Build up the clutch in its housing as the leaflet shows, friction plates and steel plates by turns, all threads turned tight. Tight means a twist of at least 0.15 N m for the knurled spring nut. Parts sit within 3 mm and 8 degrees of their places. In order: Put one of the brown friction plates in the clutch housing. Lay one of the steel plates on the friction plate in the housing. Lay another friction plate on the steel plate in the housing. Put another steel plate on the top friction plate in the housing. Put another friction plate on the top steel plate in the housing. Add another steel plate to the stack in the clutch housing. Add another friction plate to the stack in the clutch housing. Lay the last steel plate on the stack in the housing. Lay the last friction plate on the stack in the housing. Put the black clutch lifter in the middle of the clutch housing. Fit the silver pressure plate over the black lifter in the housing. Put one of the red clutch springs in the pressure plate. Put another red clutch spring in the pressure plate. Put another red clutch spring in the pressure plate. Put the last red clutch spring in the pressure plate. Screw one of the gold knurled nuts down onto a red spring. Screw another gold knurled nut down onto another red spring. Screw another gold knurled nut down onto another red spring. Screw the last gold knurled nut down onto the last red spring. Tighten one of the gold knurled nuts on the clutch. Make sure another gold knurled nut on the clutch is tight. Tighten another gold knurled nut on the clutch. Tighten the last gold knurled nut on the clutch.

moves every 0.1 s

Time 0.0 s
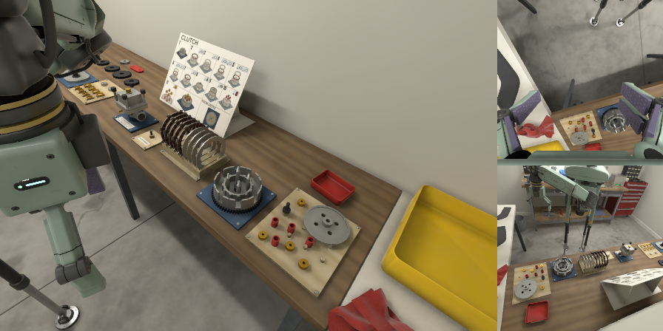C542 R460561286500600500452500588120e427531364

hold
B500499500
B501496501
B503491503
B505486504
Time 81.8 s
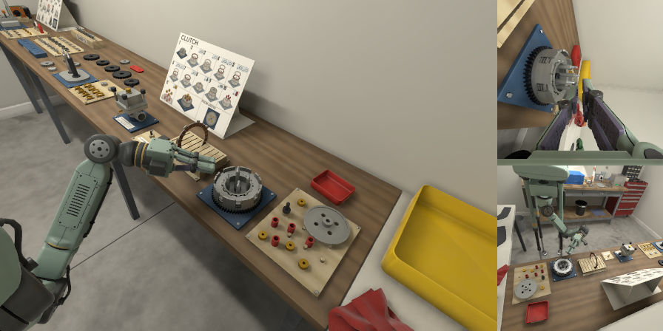C542 R483606366598521505521402501007e393652301

R486484514510506516500
R480475520515508523500e462440556
R477472524518509526500
R476474528520509529500
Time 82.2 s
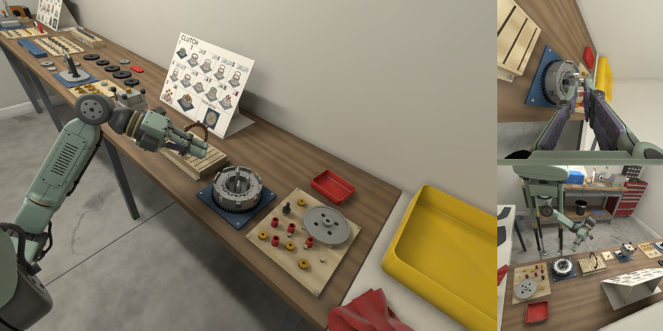C542 R475597374587549501548415479011e379629322

R476480531521510531500
R478489535521510532500
R480498537521510531500
R481504538521510531500
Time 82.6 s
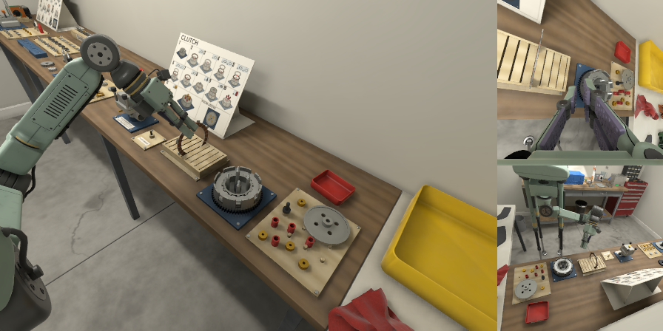C542 R466591388558581510573454449011e375599338

R482507538521510531500
R485507532517508525500
R489506523512505518500
R493504512507502510500
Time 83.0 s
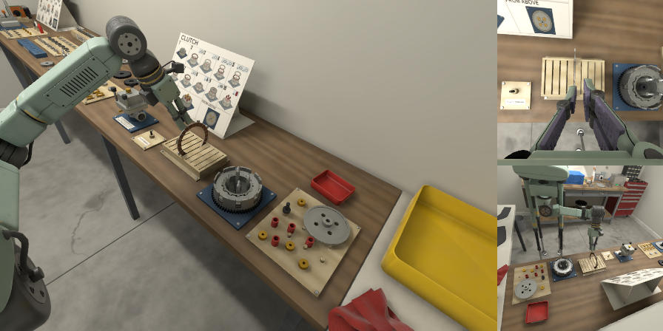C542 R459594401529592526575495434011e377584343

hold
R500501501501500501500
hold
hold
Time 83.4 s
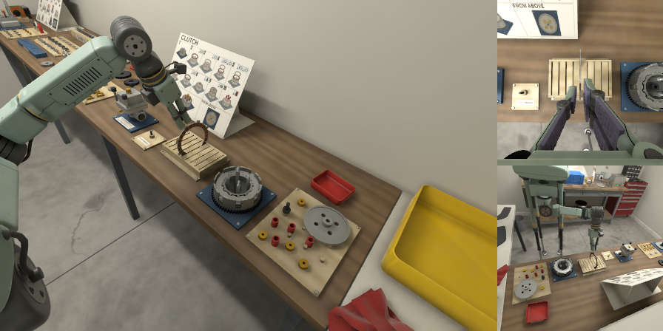C542 R459594402525592528574500433011e377582343

R500504501500500499500
R502509502501500499500
R503514504
R504516505
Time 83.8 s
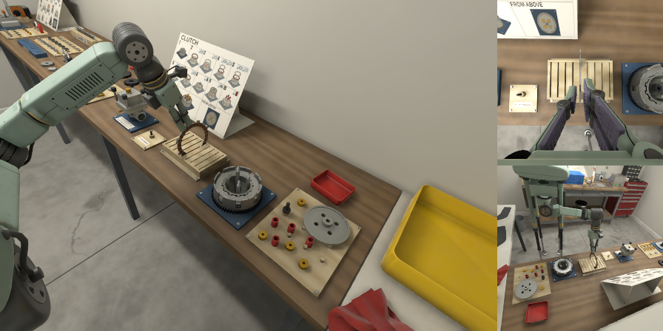C542 R459597403526592529574500433011e377585343

R504515505
R504512504
R503508502
R501505501500500500489
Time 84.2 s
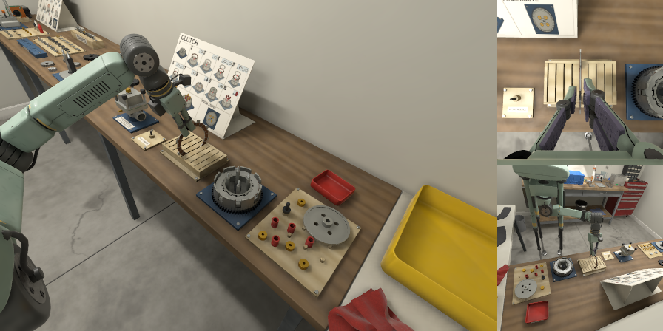C542 R461602405526592529574500433011e378587343

hold
R500500500499500500500
hold
hold
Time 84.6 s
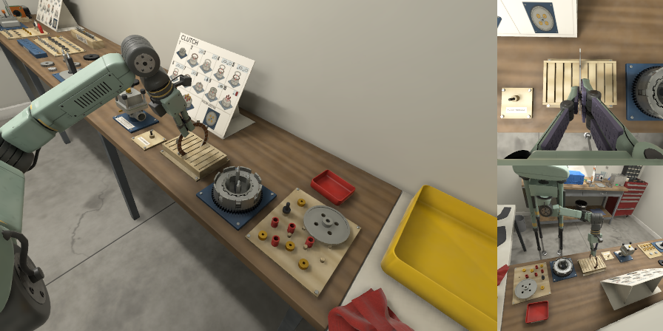C542 R461603405526592528574500433002e378587343

hold
R500486500
R501472499
R505462491496498494500
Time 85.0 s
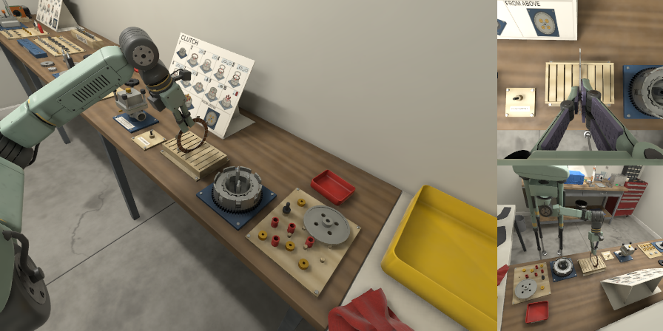C542 R461597405526592528574500433002e378584344

R512461481491496486500e500488501
R518472472486494479500e493500495
R523484465483492474500
R525492462481491471500
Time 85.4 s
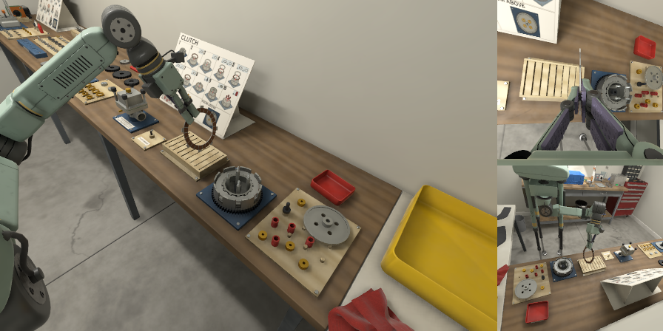C542 R470585392553584514574462445002e376589342

R525496463481491471500
R524503464480491470500
R523510466480491470500
R523518468480491470500
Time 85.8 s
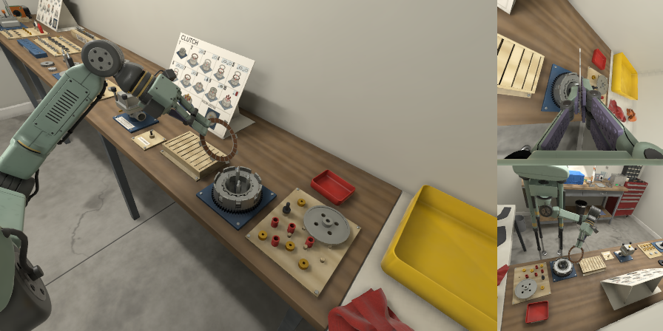C542 R478586379579561504558426467002e375608335

R522524471481491471500
R519532475482492473500
R516537479485493477500
R510532486490495484500
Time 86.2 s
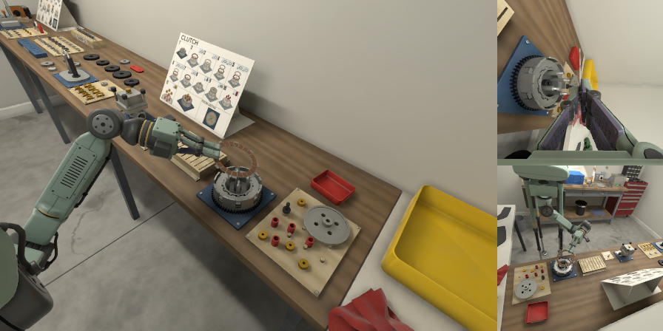C542 R486598368596527503527404495002e385642313

R506525493494497491500
R502514498
R500505499499500500500
hold
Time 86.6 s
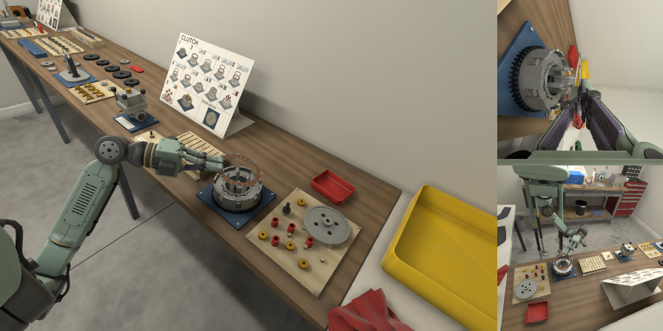C542 R488605366598519505519402501002e392651303

R500500500
hold
R500505500
R500509499
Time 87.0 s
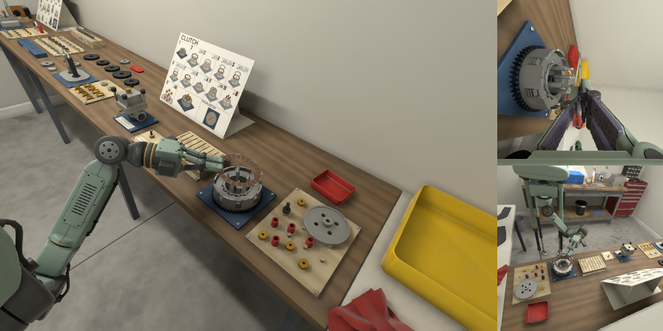C542 R488606366598519505519402501002e392651303

R500514500500499500500
R500515500
R500514500
R501513500
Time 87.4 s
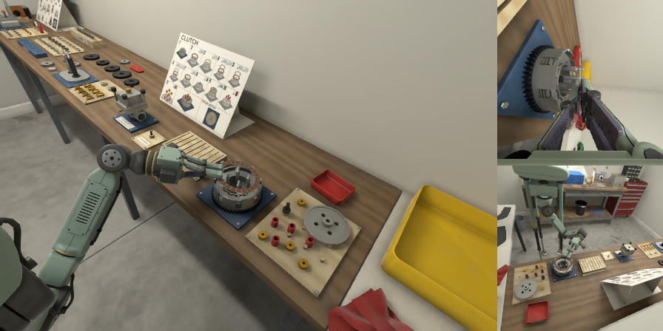C542 R488612366598519506519402501002e397656297

R500511500
R500508500
R500505500
R500503500500500500510
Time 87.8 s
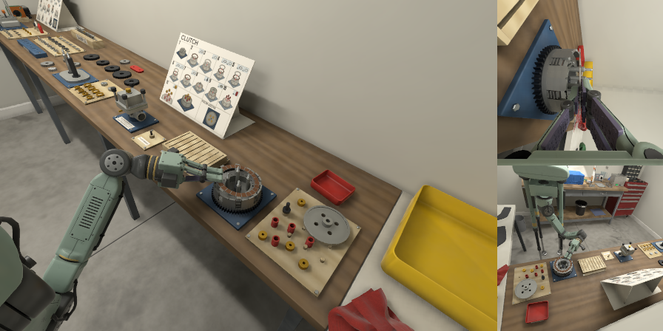C542 R488615366598519506519402501002e398657295

R499502500
hold
hold
hold
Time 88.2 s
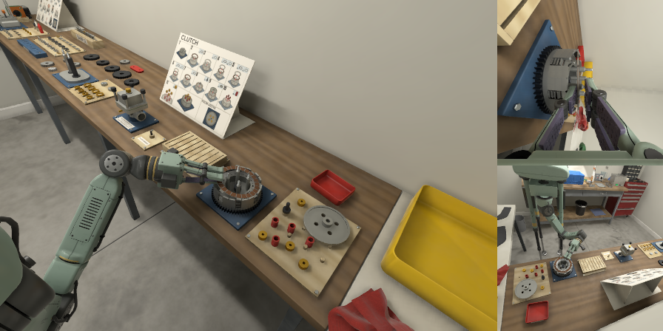C542 R488615366598519506519402501015e398657295

R497501500500501501492
R493500499
R489498499500500500500
R488497499
